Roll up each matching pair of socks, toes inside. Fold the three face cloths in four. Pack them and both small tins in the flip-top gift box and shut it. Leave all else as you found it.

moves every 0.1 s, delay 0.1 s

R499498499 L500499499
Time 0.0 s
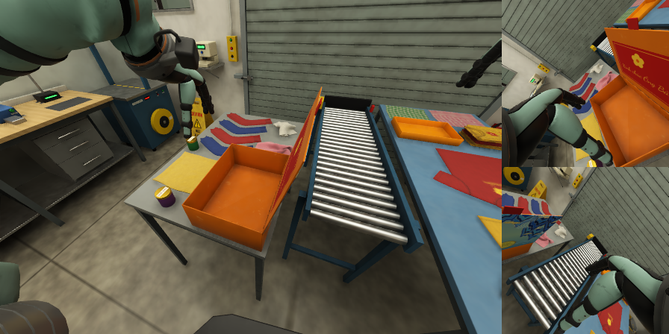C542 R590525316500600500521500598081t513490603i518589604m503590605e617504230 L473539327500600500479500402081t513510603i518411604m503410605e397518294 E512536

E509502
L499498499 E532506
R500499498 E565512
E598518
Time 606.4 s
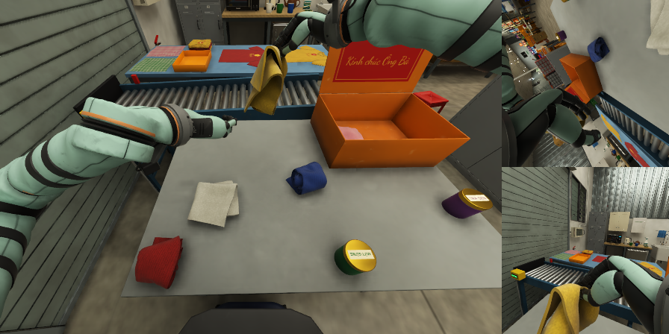C550 R513531356427567513495476597000t507534603i518542605m501548607e602521279 L479558331492538592401484498029t512482604i517440605m504440605e395565281 E500536

Rt511537477i497473484
hold
R499498498
Rm504482490
Ri497473483
hold
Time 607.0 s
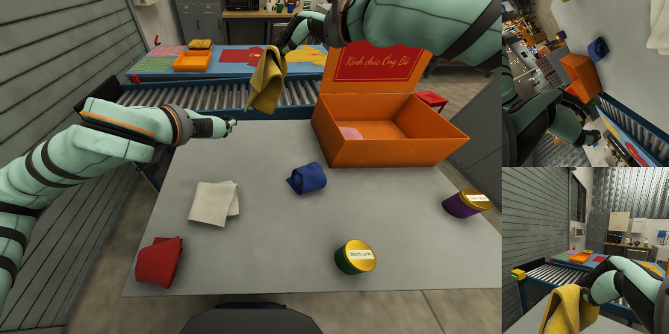C550 R513531355427567513495476597000t507534603i518542605m501548607e602521279 L479558331492538592401484498029t512482604i517440605m504440605e395565281 E500536

hold
hold
hold
hold
hold
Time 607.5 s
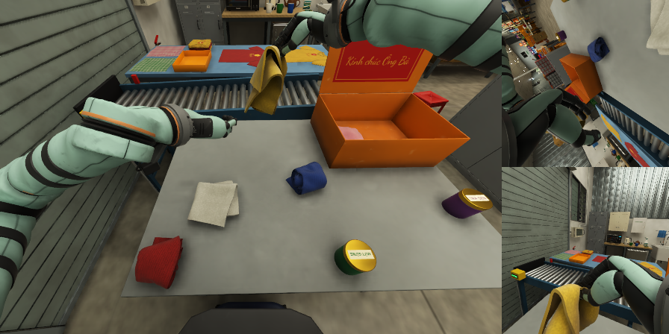C550 R513531355427567513495476597000t507534603i518542605m501548607e602521279 L479558331492538592401484498029t512482604i517440605m504440605e395565281 E500536

hold
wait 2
L503499500502501502500
L506499502503502504500
R500499499 L508500504504502505500
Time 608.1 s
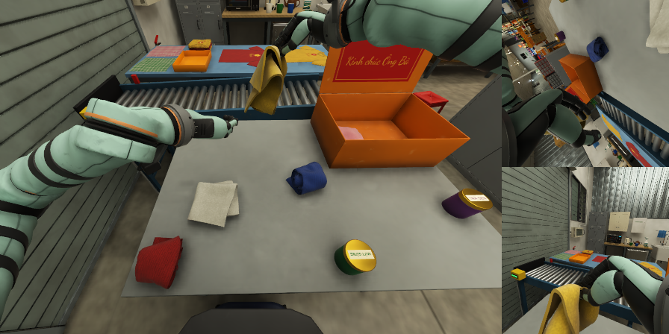C550 R513531355427567513495476597000t507534603i518542605m501548607e602521279 L480558331492536593402482498029t512482604i517440605m504440605e396565282 E500536

L509501504505503506500
L510501505506503507500
L511500505506503507500
L512500505506504507500
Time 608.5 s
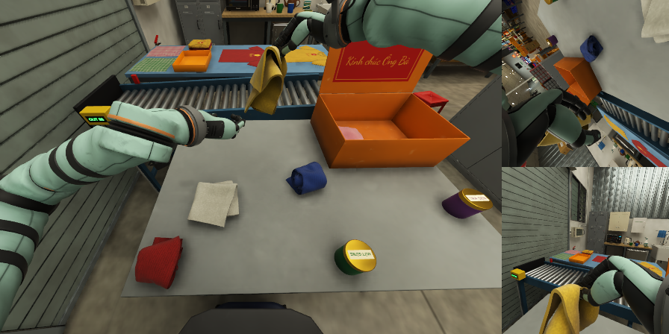C550 R513531356427567513495476597000t507534603i518542605m501548607e602521279 L484558334493529595403474500029t512482604i517440605m504440605e399565284 E500536

L511501506506504508500
L511501505506503508500
L510500505506503507500
L510500504506503506500
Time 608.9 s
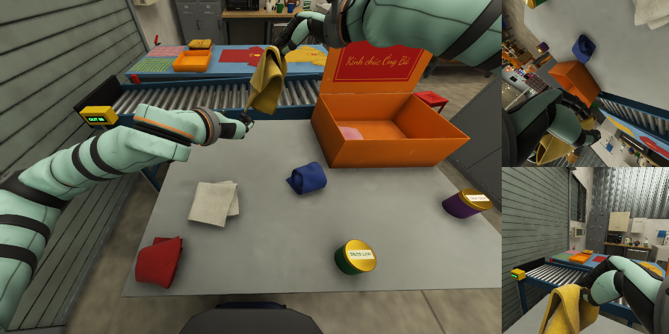C550 R513531355427567513495476597000t507534603i518542605m501548607e601521279 L489559337495518598408462503029t512482604i517440605m504440605e404565287 E500536

L509500504505503506500
L507500503504502505500
L505499502503502503500
hold
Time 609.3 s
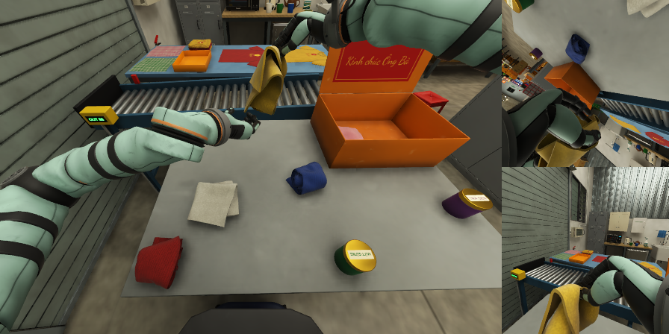C550 R513531355427567513495476597000t507534603i518542605m501548607e601521279 L493559339498511599411454503029t512482604i517440605m504440605e407565289 E500536

hold
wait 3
L499499498
hold
L499498499
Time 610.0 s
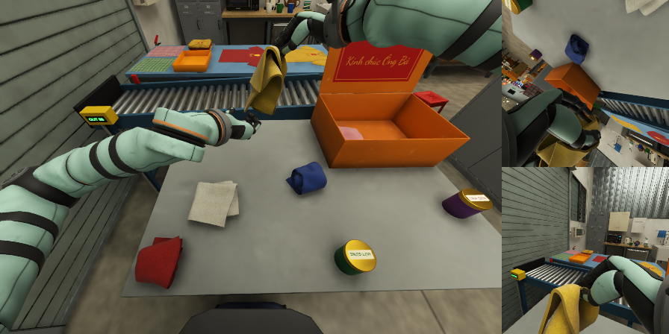C550 R513531355427567513495476597000t507534603i518542605m501548607e601521279 L493560340498510599412454504029t512482604i517440605m504440605e407565289 E500536

hold
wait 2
L502498500501501501500
L504496502
L505495504501502501500
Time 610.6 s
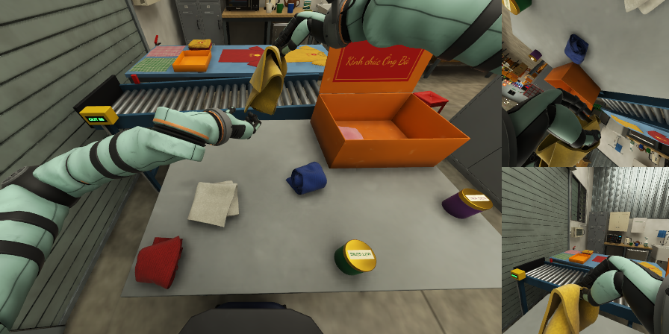C550 R513531355427567513495476597000t507534603i518542605m501548607e602521279 L494559340499510600412453504029t512482604i517440605m504440605e407565289 E500536

L505495505502503501500
L505495505502503501500
L505495505502503500500
L504496506502502500500
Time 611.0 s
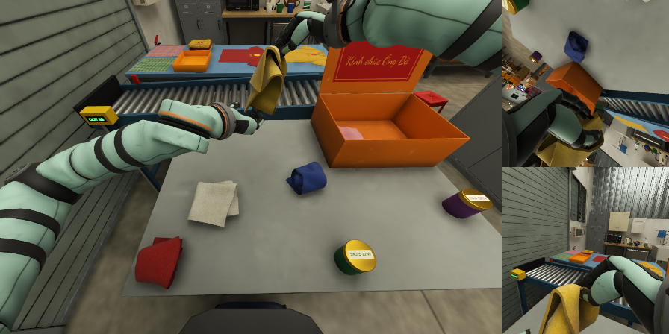C550 R513531355427567513495476597000t507534603i518542605m501548607e601521279 L496558343503508600413451506029t512482604i517440605m504440605e408564290 E500536

L503496508503502501500
L502497509503503501500
L502497509503503501500
L501497507502502500500
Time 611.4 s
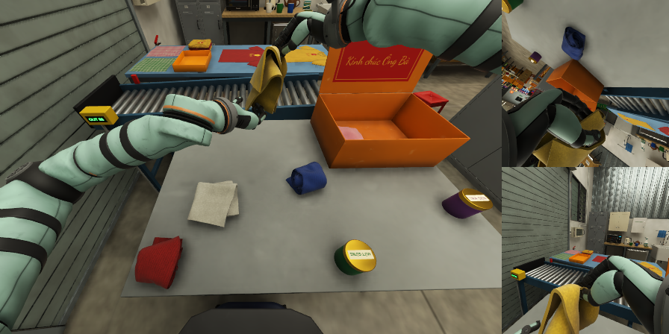C550 R513531355427567513495476597000t507534603i518542605m501548607e601521279 L497557346506504600413450507029t512482604i517440605m504440605e409564290 E500536

L501498505502502500500
hold
L500498500
L500498499
